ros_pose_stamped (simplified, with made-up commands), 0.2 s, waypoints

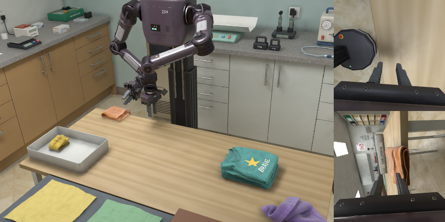R 369 -135 53, 98 1 -21, -21 0 -98, 30. L 452 101 60, 0 0 -100, 99 -17 0, 32. Base. Camera 1883 1023 985, -76 -44 -47, -48 88 -5
right_pose: {position: {x: 0.3690, y: -0.1354, z: 0.0531}, orientation: {x: -0.552, y: 0.547, z: -0.444, w: 0.445}}
right_gripper: {position: 0.0300}
left_pose: {position: {x: 0.4519, y: 0.1008, z: 0.0604}, orientation: {x: -0.765, y: -0.644, z: 0.000, w: 0.001}}
left_gripper: {position: 0.0322}
base: {forward: 0.0000, left: 0.0000, turn_left: 0.000}

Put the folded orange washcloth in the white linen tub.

right_pose: {position: {x: 0.3589, y: -0.1342, z: 0.0423}, orientation: {x: -0.540, y: 0.538, z: -0.455, w: 0.460}}
right_gripper: {position: 0.0629}
left_pose: {position: {x: 0.4521, y: 0.1008, z: 0.0604}, orientation: {x: -0.765, y: -0.644, z: 0.000, w: 0.000}}
